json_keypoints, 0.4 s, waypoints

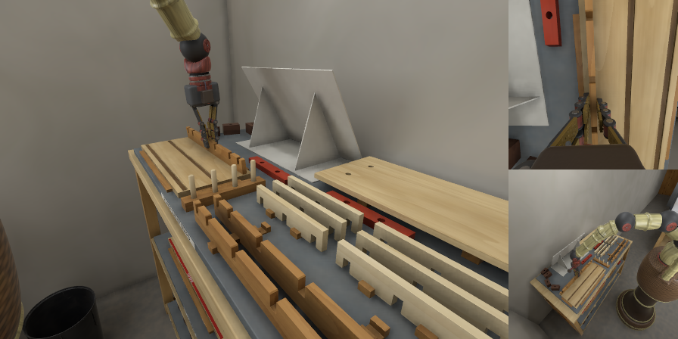R 492 583 70, 6 2 -100, -95 -29 -6, 11. Base. Camera 432 -277 321, 21 90 -38, 97 -24 -3
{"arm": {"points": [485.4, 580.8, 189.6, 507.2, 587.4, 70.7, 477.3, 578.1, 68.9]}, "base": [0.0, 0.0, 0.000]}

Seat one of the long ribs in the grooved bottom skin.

{"arm": {"points": [495.6, 583.6, 186.5, 505.6, 586.6, 66.5, 486.1, 580.8, 66.5]}, "base": [-0.1, 0.0, 0.000]}
